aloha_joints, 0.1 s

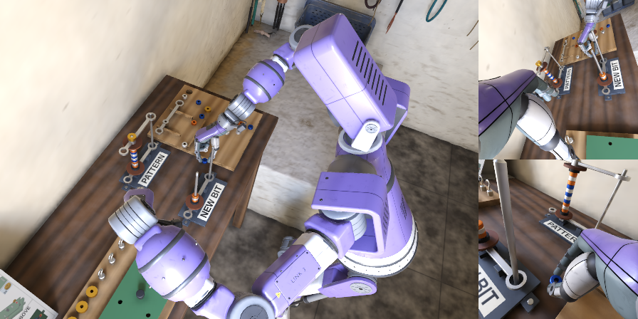R joints 112 47 -122 110 45 -23 78, 475 -67 49, -14 35 -93, 93 37 0, 5, tips 16 32 125, 15 62 126, 6 44 69, -10 41 61. L joints 85 68 -39 92 105 -87 -40, 479 326 266, 0 0 -100, -47 88 0, 96, tips 15 12 123, 21 -106 124, 4 -106 125, -13 -107 122. Torso joints 467. Base. Camera 214 745 1156, 11 -61 -78, -93 -34 13
[1.478, 1.185, -0.689, 1.600, 1.831, -1.524, -0.691, 1.00, 0.015, 0.012, 0.123, 0.021, -0.106, 0.124, 0.004, -0.106, 0.125, -0.013, -0.107, 0.122, 1.957, 0.815, -2.128, 1.925, 0.792, -0.401, 1.367, 0.06, 0.016, 0.032, 0.125, 0.015, 0.062, 0.126, 0.006, 0.044, 0.069, -0.010, 0.041, 0.061, 0.467, 0.000, 0.000, 0.000]

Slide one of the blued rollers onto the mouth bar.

[1.477, 1.185, -0.689, 1.600, 1.831, -1.523, -0.692, 1.00, 0.015, 0.012, 0.123, 0.021, -0.106, 0.124, 0.004, -0.106, 0.125, -0.013, -0.107, 0.122, 2.066, 0.860, -2.092, 2.033, 0.878, -0.524, 1.398, 0.00, 0.016, 0.039, 0.123, 0.016, 0.055, 0.124, 0.006, 0.043, 0.069, -0.010, 0.042, 0.061, 0.467, 0.000, 0.000, 0.000]
